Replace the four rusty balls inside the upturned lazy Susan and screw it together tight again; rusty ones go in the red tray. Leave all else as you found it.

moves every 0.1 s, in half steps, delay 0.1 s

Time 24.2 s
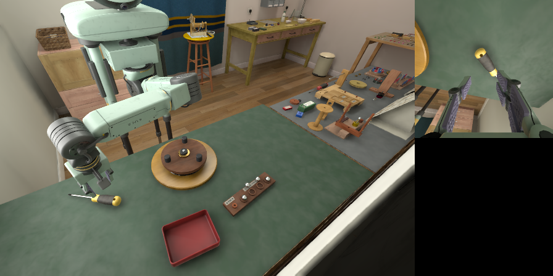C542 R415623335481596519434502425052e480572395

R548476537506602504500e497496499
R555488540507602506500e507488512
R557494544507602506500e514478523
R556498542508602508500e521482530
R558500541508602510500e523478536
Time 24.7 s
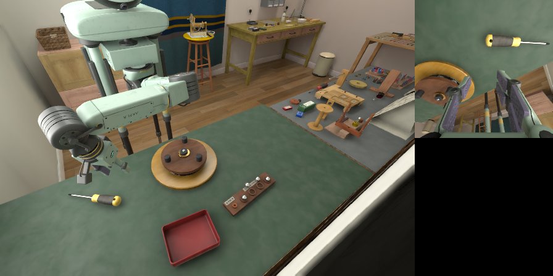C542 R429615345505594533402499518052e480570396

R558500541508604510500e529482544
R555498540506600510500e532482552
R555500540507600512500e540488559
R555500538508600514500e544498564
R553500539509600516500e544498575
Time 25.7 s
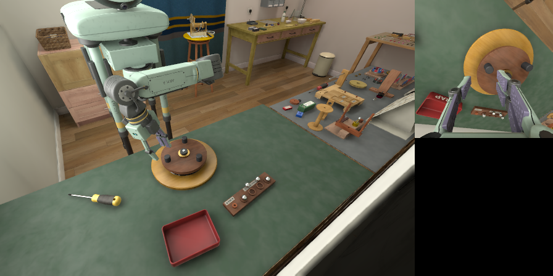C542 R457616366525597506542483589052e502568432

R551502540509598522500e525528598
R551504540509596522500e518530592
R545508536507588521500e512530575
R536510530505574517500e506522556
R528514521504546509500e504516537
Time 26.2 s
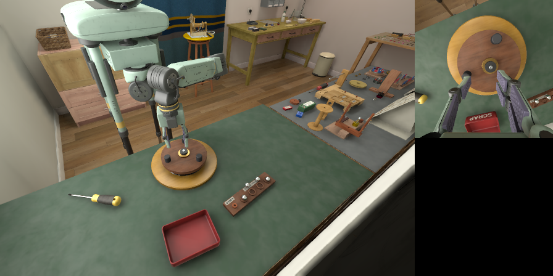C542 R472616378505600498599495513052e508576457

R517516515503520503500
R508510508
R503504501
hold
hold
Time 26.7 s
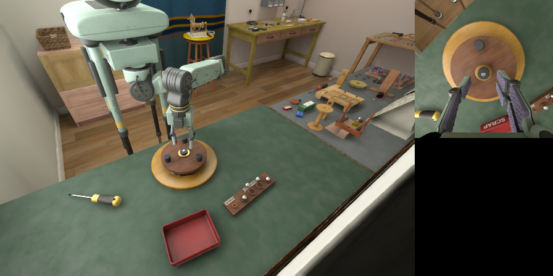C542 R476619381500600500600500491052e509579463

hold
R500510500500502500469
R500522500
R500530500500504500500
R500528500
R498524501500504500500
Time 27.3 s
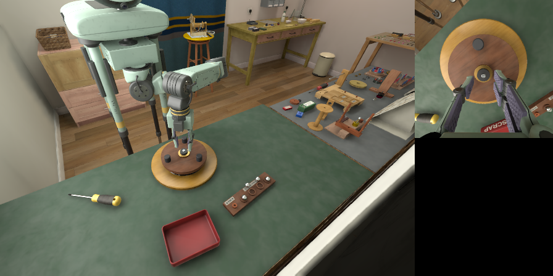C542 R476623381500600500599500490037e509581463

R500520500
R500516500
R500510500
hold
hold
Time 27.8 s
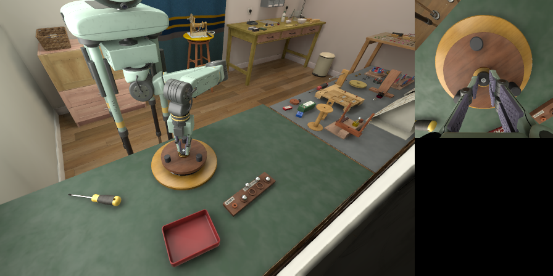C542 R476628381500600500599500488021e510584463

R500502500500502500490
R500502500500502500490
R500502500500500500490
R502502499500500500493
hold
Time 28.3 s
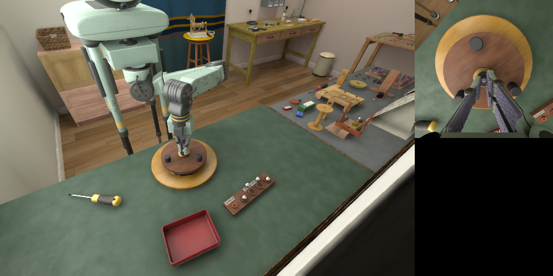C542 R476628381500600500599500487010e510584463

hold
R502500499500486500497
R502500499500462500500
R502500499500436500500
R502500499500414500500
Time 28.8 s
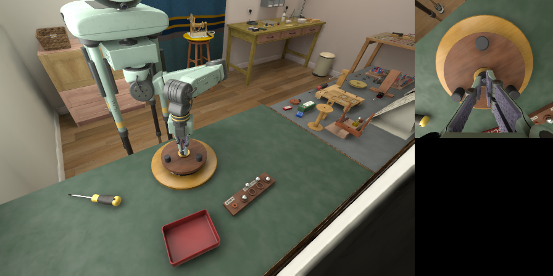C542 R476628381500600500600500505008e510583463

R503500497500398500500e487454510
R504500498500392500500
R504500498500390500500
R504500498500392500500e489472505
R504500498500392500500e496490502
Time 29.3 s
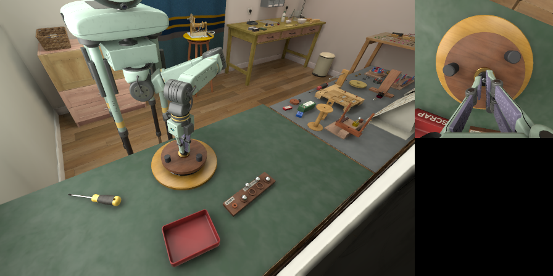C542 R476628381500600500555500583007e507572466

R504500498500390500500
R504500498500392500500e500498500
R504500498500392500500e500500500
R504500498500392500500e502508499
R502500499500390500500e498498501
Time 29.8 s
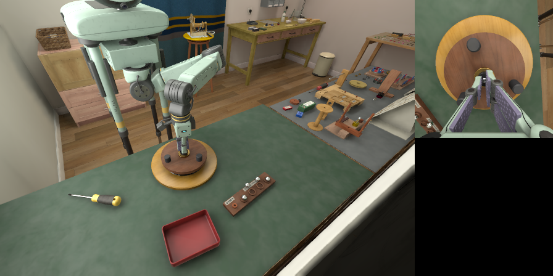C542 R476628381500600500461500592007e506570466

R502502499500392500500e502506499
R502502499499392498500e498494501
R502502499500390500500e500500500
R502502499500392500500e498496501
R502502499500394500500e502506499
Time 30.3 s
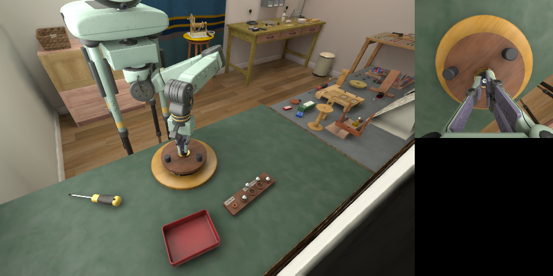C542 R477628381500600500401500517007e506570467

R502502499500392500500e498498501
R502502499500392500500e502506499
R502502499500394500500e498496501
R502502499500392500500e501504497
R502502499502392499500e500498500
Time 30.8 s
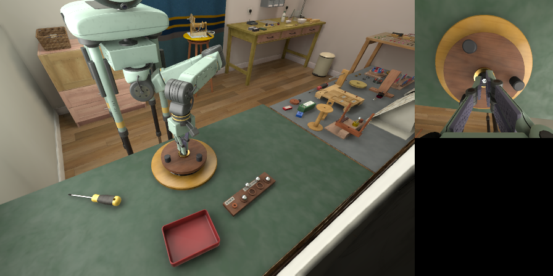C542 R476628381499600500431499427007e506570467

R501502497500392500500e503508497
R501502497500392500500e499498498
R501502497500390500500e497494499
R501502497500390500500e498498496
R501502497500402500500
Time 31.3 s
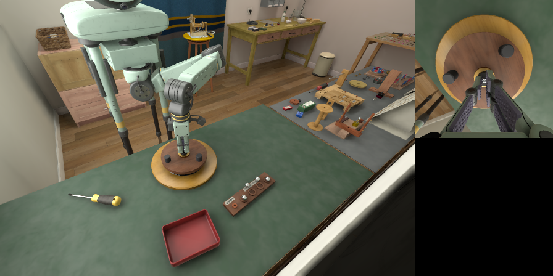C542 R476628381500600500523500403007e506570467

R501502497500422500500
R502502499502450499500
R504502498502476499500
hold
hold
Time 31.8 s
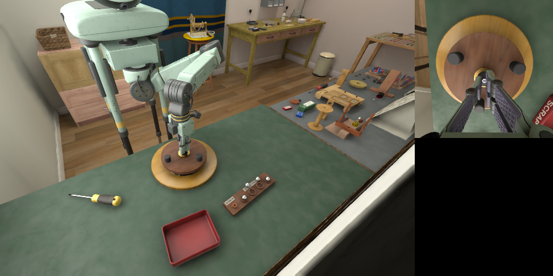C542 R476628381500600500567500426007e504566467

R502502499499500498513
hold
hold
R505502496500500500500
R505502496
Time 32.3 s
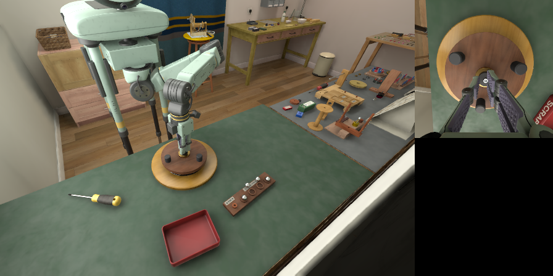C542 R476628382500600500567500426019e504566468

hold
R503502497499504498500
R502498499499524498500e506516500
R502496499499548498500
R502496499497576499500
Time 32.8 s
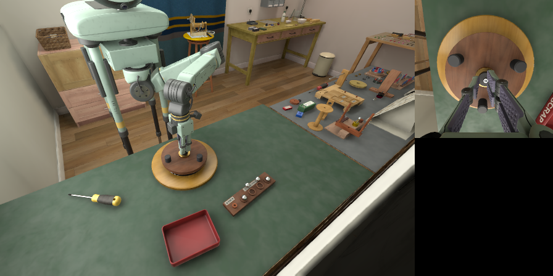C542 R476628382500600500562500422019e505567467

R504496498498596501500
R501496497500606500500
R500496496497606499500
R498496496497606499500e514546488
R498496496498606501500e511536489
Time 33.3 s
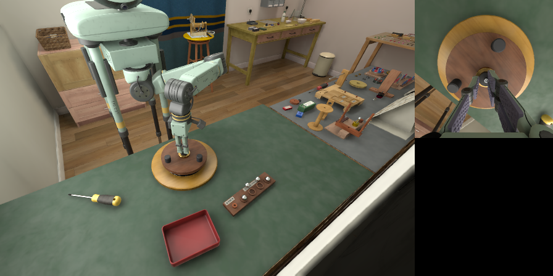C542 R477628382500600500474500404019e508577466

R498496496498608501500e502506499
R497496499500606500500
R496496500500608500500e499492503
R496498500500608500500
R497498499500606500500e500498500
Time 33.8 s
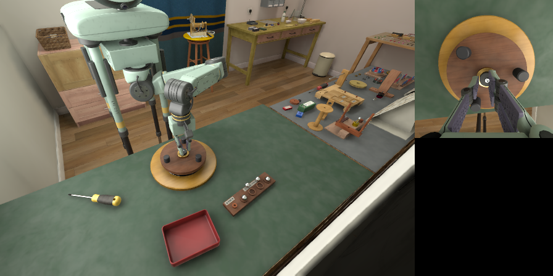C542 R477628381501600500405501468020e509581464

R496498502501606502500e498496501
R496498502501606502500e500502500
R497498503501606502500e498496501
R499498503500608500500
R499498503502606499500e501502497
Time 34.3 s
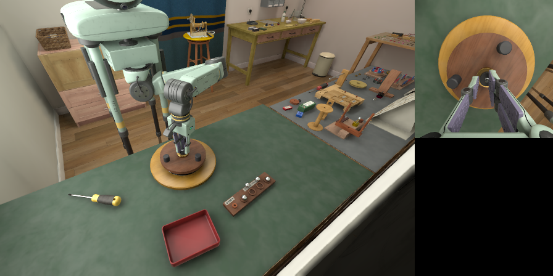C542 R477628381500600499420500560020e509581464

R499498503502608499500e499496498
R500498500500606500500e499498498
R501498502500606500500e499494503
R503498501502606499500
R503498501501604497500e499492503
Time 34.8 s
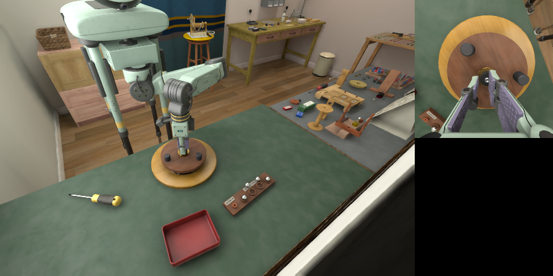C542 R476628381500600499506501600020e509581464

R501498502500604500500e499496503
R501498502500606500500e499496503
R500498500500604500500e499498498
R502498499499604498500
R502498499499602498500
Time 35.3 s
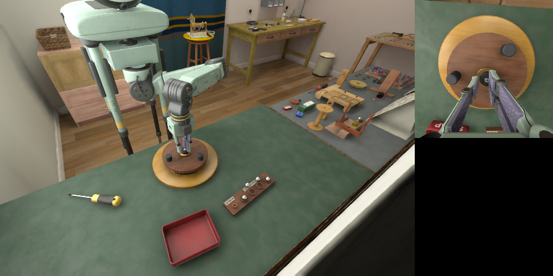C542 R476628381500600500586500550020e509581464

R501502497499584498500
R499506498500562500500
R499506498500536500500
hold
hold
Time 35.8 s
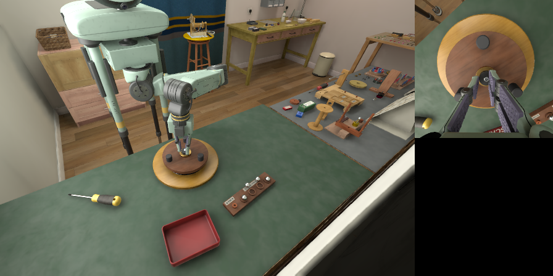C542 R476628381500600500600500494020e511588462

R499494498500500500520
R499484498e497480503
R500474500e493462509
R500470500e490450513
R500474500e490460508
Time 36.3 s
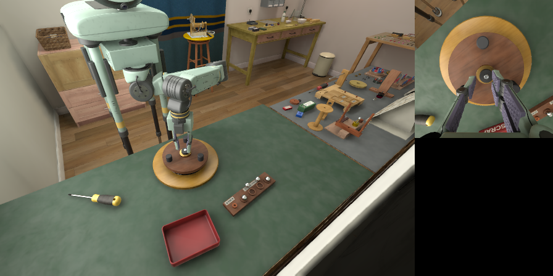C542 R476624381500600500600500494037e510584462

R500482500
hold
R500498500
hold
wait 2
R503512501500500500480
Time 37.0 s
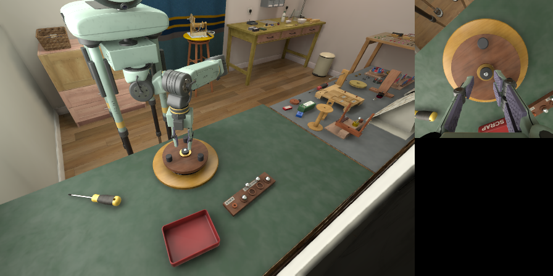C542 R476621381500600500600500494040e509579463

R503524503
R505530502
R504526500
R503520501
R503514501
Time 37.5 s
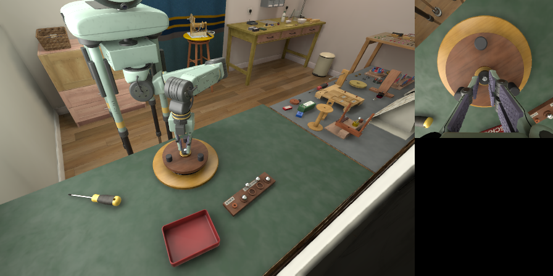C542 R477627382500600500600500494020e509582464

hold
hold
R500504500500500500490
R500504500500500500490
R500504500500500500490
R500504500500500500491
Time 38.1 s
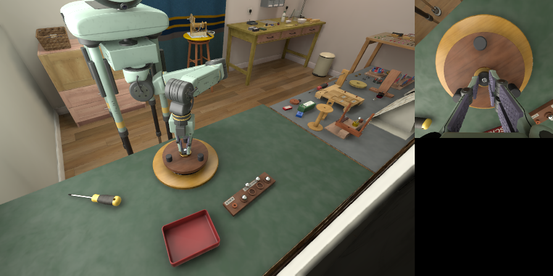C542 R477628382500600500600500494019e510583465

R500502500500500500497
hold
R500502500500496500500
R500502500500476500500
R500502500500450500500
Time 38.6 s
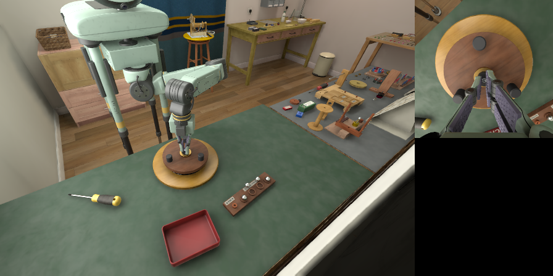C542 R477628382500600500600500495008e510583465

R500502500501424502500
R500502500501404502500
R499502498500394500500e487456510
R499502498500394500500
R499502498500394500500
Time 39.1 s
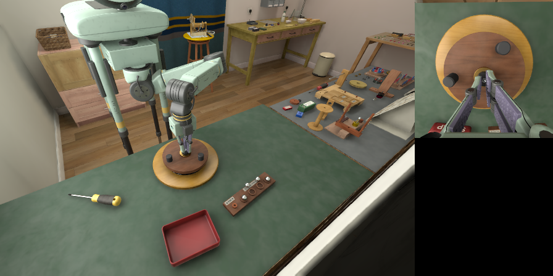C542 R478628382500600500579500562008e507575467

R500502500500394500500e494486502
R500502500500394500500e501500502
R500502500500396500500e504508498
R499502498500394500500
R499502498498394501500e501504502
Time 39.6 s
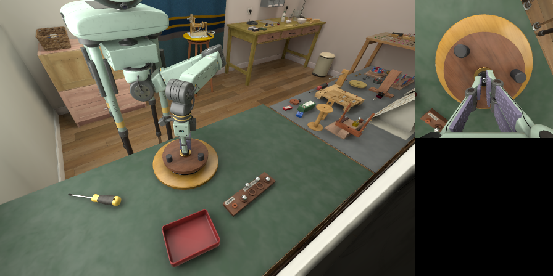C542 R478628382500600500493500600008e506571467

R500500500498396501500e499502503
R500500500501396502500e503508501
R500500500500394500500e500498500
R500500500500394500500e504508498
R500500500500394500500e499498503
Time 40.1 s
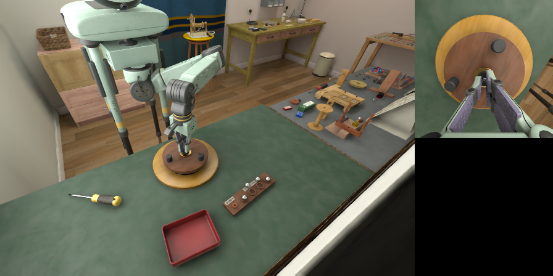C542 R478628382500600500413500549008e506570468

R500500500500394500500e499498503
R500500500500394500500e499496503
R500500500500394500500e503504501
R500500500500396500500e501500502
R500500500500394500500e502506499
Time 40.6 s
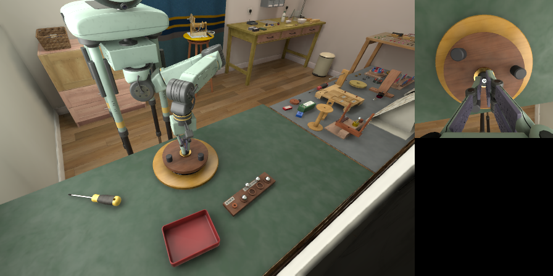C542 R478628382500600500411500455008e506570468

R500500500500394500500e500500500
R500500500500396500500e500502500
R499500498500394500500e500498500
R499500498500396500500e496492502
R499500498500392500500e500498500
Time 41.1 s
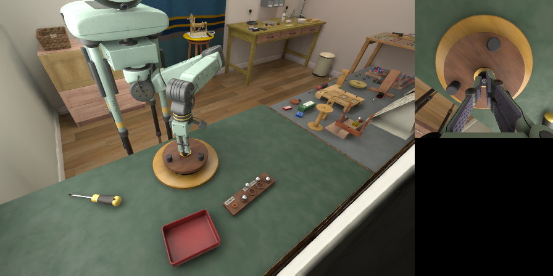C542 R478628382500600500487500401008e506571468

R499500498500398500500
R499500498500414500500e490476502
R500500500500436500500
R500500500500464500500
hold
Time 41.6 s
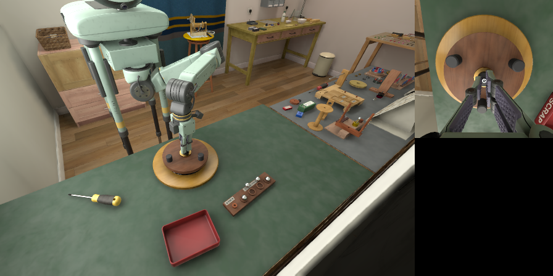C542 R477628382500600500566500424008e504566469

hold
R500500500500500500512
hold
hold
hold
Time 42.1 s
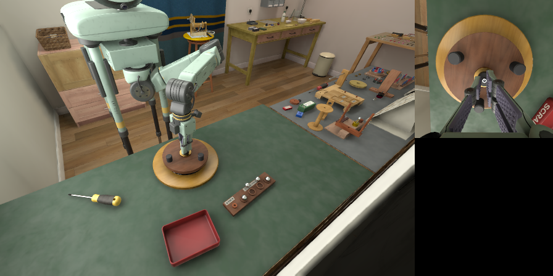C542 R477628382500600500569500428014e504565469

R500500500500504500500
R500498500500524500500
R500496500500550500500
R500496500500576500500
R500498500500596500500
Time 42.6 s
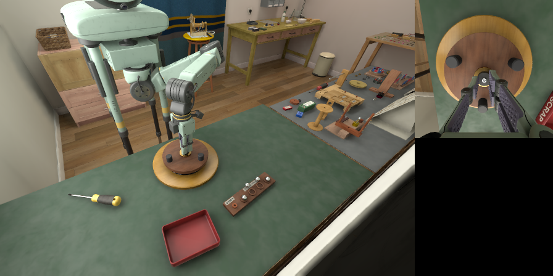C542 R477628382500600500555500417020e504567468

R500500500500604500500e518546491
R502500499500606500500
R502500499500604500500
R502500499499606498500
R500500500499606498500e504516494
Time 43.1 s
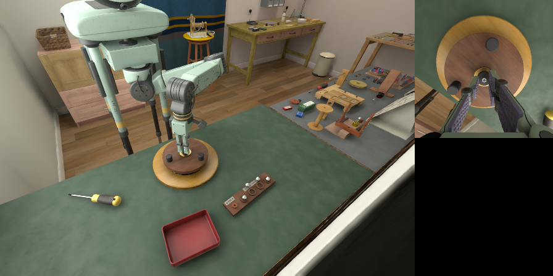C542 R478627382500600500466500406020e509579466

R500502500500606500500e502510495
R500500500500606500500e498494501
R501500497500606500500e499496498
R500500500500606500500e501504497
R499500498500604500500e500496500
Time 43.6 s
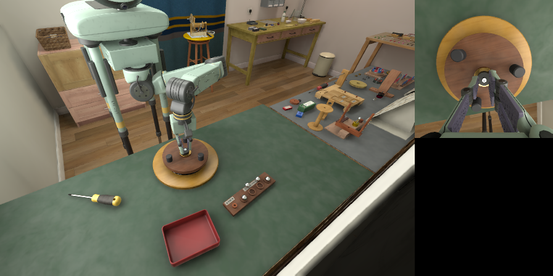C542 R478627382500600500403500476020e509581465

R499500498500606500500
R500500500500606500500e499494503
R500502500500604500500e499498503
R500500500500604500500e499496503
R499500498498604501500e499500498
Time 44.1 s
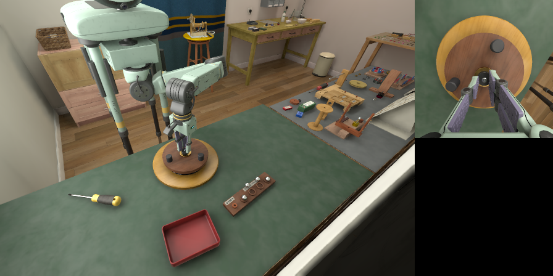C542 R478627382500600500426500567020e509581465

R499498498500606500500
R498500501500606500500e500500500
R500500500500606500500e500496504
R500500500500604500500e499494503
R498500501500604500500e500500500
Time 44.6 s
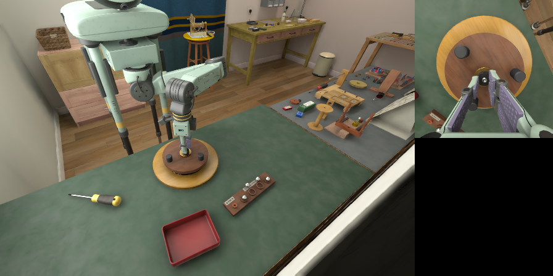C542 R478627382500600500515500599020e509581465

R498500501500604500500e502506499
R500500500500606500500e500498500
R500500500500606500500e502506499
R500500500500604500500
R500504500498586501500
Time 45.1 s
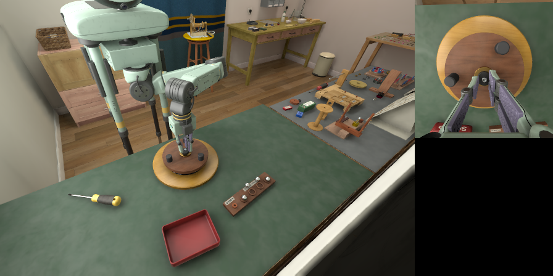C542 R477627382500600500590500544020e509582465

R500508500500564500500
R499506503499536498500
hold
hold
hold
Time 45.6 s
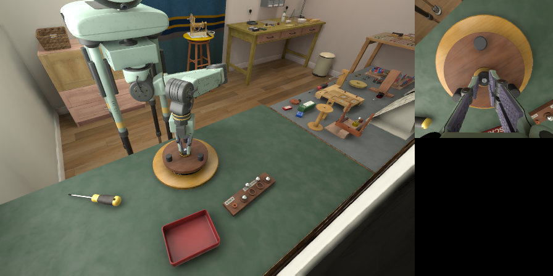C542 R477628382500600499600500495020e511588464

R499502498501498502490
R499502498501498502490
R500502500500500500490
R498502501500500500491
hold
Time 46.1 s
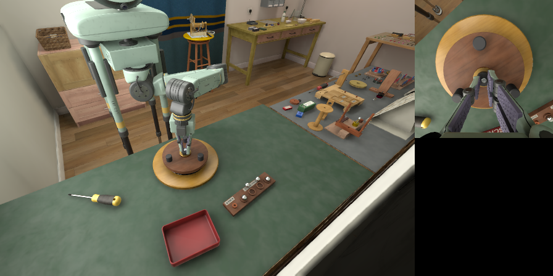C542 R477628382500600500600500495011e511588463

hold
R499502498500488500500
R499502498500464500497
R499502498500438500500
R499502498500412500500e493466509
